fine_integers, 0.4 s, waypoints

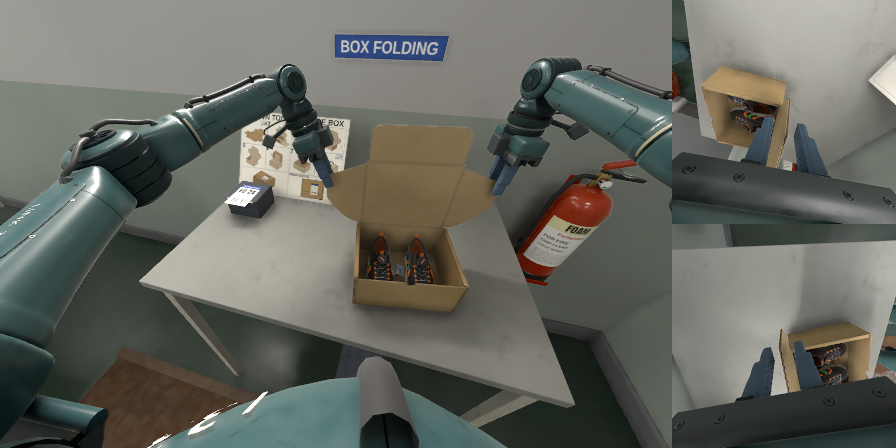R 622 -277 240, -2 0 -100, -100 -7 2, 26. L 601 104 237, 0 -38 -92, 100 6 -3, 28. Base. Head 9 41. Camera 112 13 526, 74 11 -66, 15 -99 0
62170,-27747,23989,22883,-21340,-323,2633,60078,10410,23710,19480,20771,-4120,2756,0,0,0,1506,7196

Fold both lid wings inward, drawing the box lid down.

61973,-27786,23996,22709,-21529,-324,0,60076,10398,23804,19481,20769,-4121,0,11,-11,-1,1503,7195
